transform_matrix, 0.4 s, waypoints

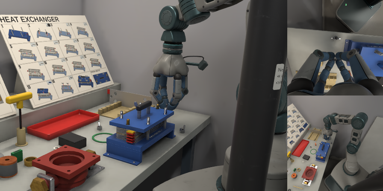R 471 -40 82, -1 1 -100, 11 99 0, 11, tips 0 -14 157, 14 0 157, 0 15 158, -16 0 158. Base. Camera -356 491 369, 85 -45 -26, -46 -89 5
matrix: -0.994 0.108 -0.009 0.471 0.108 0.994 0.005 -0.040 0.010 0.004 -1.000 0.082; gripper: 0.011; thumb: 0.000 -0.014 0.157; index: 0.014 0.000 0.157; middle: 0.000 0.015 0.158; ring: -0.016 0.000 0.158
base: 0.000 0.000 0.000

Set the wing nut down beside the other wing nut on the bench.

matrix: -0.981 0.194 0.003 0.473 0.194 0.981 0.002 -0.041 -0.002 0.002 -1.000 0.024; gripper: 0.000; thumb: 0.000 -0.006 0.154; index: 0.004 0.000 0.151; middle: -0.001 0.002 0.152; ring: -0.003 0.000 0.152
